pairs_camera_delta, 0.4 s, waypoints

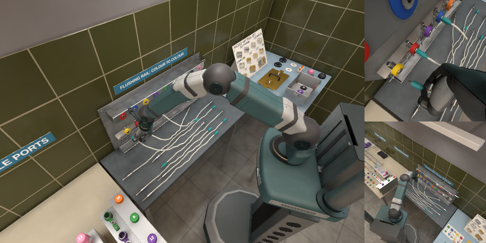R -233 106 1011, -63 71 30, 47 4 88, 0, tips 18 37 106, 19 54 108, 6 45 63. Base. Camera 983, 1 -66 -75

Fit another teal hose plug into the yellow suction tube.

position x=-14 y=-11 z=+9 rotation rx=-0.7 ry=+2.5 rz=+1.9 grip=+1 thumb thumb_x=+1 thumb_y=+13 thumb_z=-7 index index_x=+2 index_y=-12 index_z=-7 middle middle_x=+0 middle_y=+0 middle_z=+0 | base forward=+0 left=+0 turn_left=+0.0
